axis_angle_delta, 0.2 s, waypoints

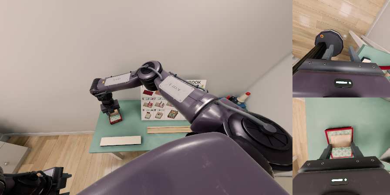R 543 5 844, 0 0 -100, -9 -100 0, 61. L 252 283 919, 0 0 -100, 98 -19 0, 50. Base. Head -29 52. Camera 122 -33 1482, 54 -30 -79, -48 -88 0

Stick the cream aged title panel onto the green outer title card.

right position: 0.0 0.0 0.1; gripper: 7.6
left position: 0.0 0.0 0.0
base: 0.0 0.0 0.0
head: 0.1 0.0
